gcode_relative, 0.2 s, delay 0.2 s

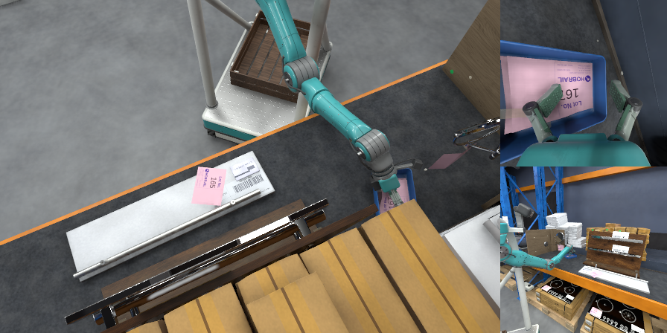R 894 693 953, 30 62 -73, 80 26 54, 87. Camera 1428 412 2060, -41 -16 -90, -34 94 -1

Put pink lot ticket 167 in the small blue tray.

G91 G1 X-4.3 Y-4.9 Z35.1 A0.0 B0.0 C0.0 S92.0
